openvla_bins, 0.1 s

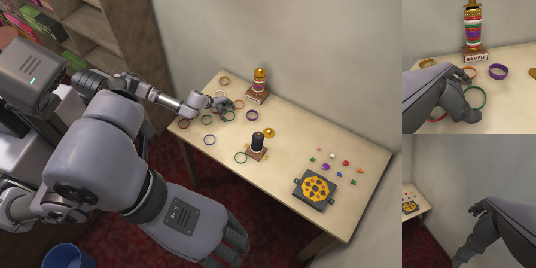R 5 147 449, 9 52 85, 94 25 -25, 96, tips 15 -12 123, 26 105 124, 5 106 125, -16 106 122, -40 102 103. L 138 -102 1466, 49 67 56, -52 73 -44, 44, tips 15 -6 124, 24 -86 126, 5 -44 74, -11 -40 66, -27 -38 60. Base. Camera 1222, -9 -52 -85

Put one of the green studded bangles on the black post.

128 128 128 128 128 128 255 128 128 128 128 128 128 128 128 128 128 128 128 128 128 128 128 129 128 128 128 128 117 128 128 128 128 128 128 128 128 128 128 128 128 128 128 128 128 128 128
